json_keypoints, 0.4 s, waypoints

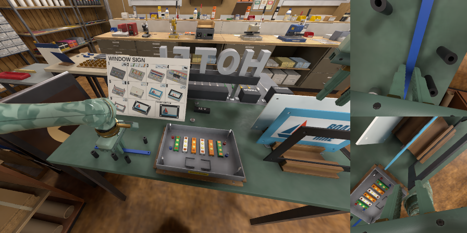R 417 -379 286, 0 1 -100, -64 -77 -1, 25. L 436 222 15, 1 0 -100, -99 12 -1, 13. Base. Head 0 44. Camera 181 0 448, 72 0 -70, 0 -100 0
{"right": {"points": [416.6, -380.0, 405.6, 430.8, -361.8, 285.8, 402.4, -396.3, 285.5]}, "left": {"points": [434.8, 222.2, 134.5, 420.0, 224.4, 14.3, 452.5, 220.5, 14.7]}, "base": [0.0, 0.0, 0.000], "head": [0.001, 0.768]}

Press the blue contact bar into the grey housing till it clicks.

{"right": {"points": [416.6, -380.2, 405.6, 430.8, -361.9, 285.7, 402.4, -396.4, 285.4]}, "left": {"points": [435.3, 213.9, 193.9, 426.9, 215.3, 73.8, 446.8, 212.9, 74.1]}, "base": [-0.1, -0.1, 0.000]}
